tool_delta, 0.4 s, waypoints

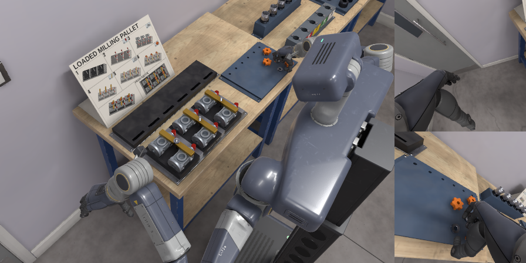R 435 1197 1258, 0 100 0, -58 0 82, 29, tips 16 16 107, 16 77 108, 6 43 74, -10 40 66, -22 39 59. L -211 943 414, 7 99 -13, 97 -10 -24, 96, tips 15 12 123, 21 -106 124, 4 -106 125, -13 -107 122, -28 -104 102. Base. Camera 1215, 3 81 59, 100 -3 0

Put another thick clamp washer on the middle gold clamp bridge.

R500500519500500500491t501506500i501491500m500500499r500500500l500500500 L500500500 B500500500
